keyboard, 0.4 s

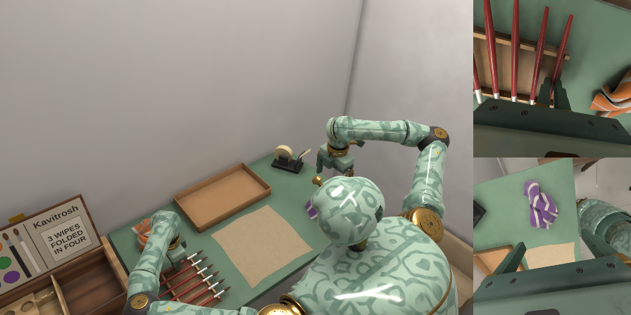R 293 886 945, -1 100 0, 58 0 -82, 110. L -239 1060 736, 1 100 1, -58 0 82, 9. Base. Camera 1087, -2 64 77, 100 4 0

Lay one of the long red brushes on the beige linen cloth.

L> d6 r30 w2 x2
